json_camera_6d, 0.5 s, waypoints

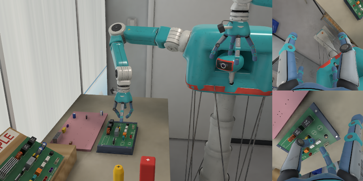R -63 125 1274, -2 96 27, 100 3 -4, 21, tips 0 -18 123, 96 0 109, 0 17 124, -96 0 109. L 346 -120 921, -1 93 36, -98 -8 17, 126, tips 0 73 123, 73 0 123, 0 -73 123, -73 0 123. Base. Camera 1512, 2 -93 -35
{"right": {"position": [-0.063, 0.125, 1.274], "rotation": [0.049, -0.266, 0.963, 0.999, 0.034, -0.042], "gripper": 0.021, "thumb": [0.000, -0.018, 0.123], "index": [0.096, 0.000, 0.109], "middle": [0.000, 0.017, 0.124], "ring": [-0.096, 0.000, 0.109]}, "left": {"position": [0.346, -0.120, 0.921], "rotation": [-0.191, 0.347, -0.918, -0.981, -0.082, 0.174], "gripper": 0.126, "thumb": [0.000, 0.073, 0.123], "index": [0.073, 0.000, 0.123], "middle": [0.000, -0.073, 0.123], "ring": [-0.073, 0.000, 0.123]}, "base": [0.000, 0.000, 0.000]}

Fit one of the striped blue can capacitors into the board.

{"right": {"position": [-0.186, 0.088, 1.424], "rotation": [-0.383, -0.324, 0.865, 0.924, -0.124, 0.363], "gripper": 0.023, "thumb": [0.000, -0.019, 0.123], "index": [0.095, 0.000, 0.109], "middle": [0.000, 0.018, 0.124], "ring": [-0.096, 0.000, 0.109]}, "left": {"position": [0.346, -0.121, 0.922], "rotation": [-0.191, 0.345, -0.919, -0.981, -0.082, 0.174], "gripper": 0.126, "thumb": [0.000, 0.073, 0.123], "index": [0.073, 0.000, 0.123], "middle": [0.000, -0.073, 0.123], "ring": [-0.073, 0.000, 0.123]}, "base": [0.000, 0.000, 0.000]}
